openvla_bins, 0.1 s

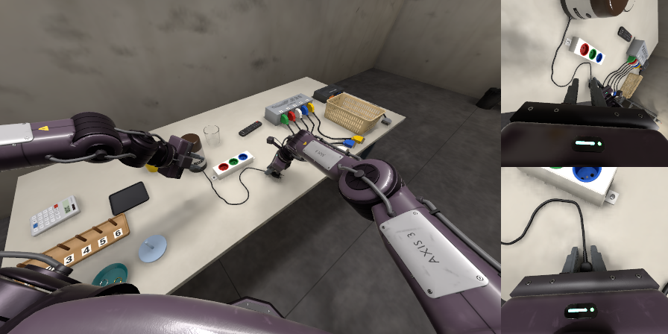R 83 14 812, -43 47 77, 39 -67 63, 23. L -174 -16 582, 38 12 92, 38 -92 -4, 22. Camera 632, 0 -67 -74

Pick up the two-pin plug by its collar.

128 129 129 128 128 128 52 128 128 128 128 128 128 51
